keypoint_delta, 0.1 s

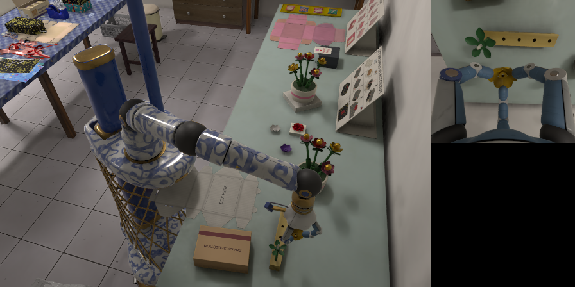R 205 934 530, 1 100 0, 72 0 70, 35, tips 0 -26 132, 22 13 133, -22 13 133. Base. Camera 1085, -3 70 71, 100 5 0

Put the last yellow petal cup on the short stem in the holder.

R482486491509500511491500488t500502499i497498498m504497498 B500500500
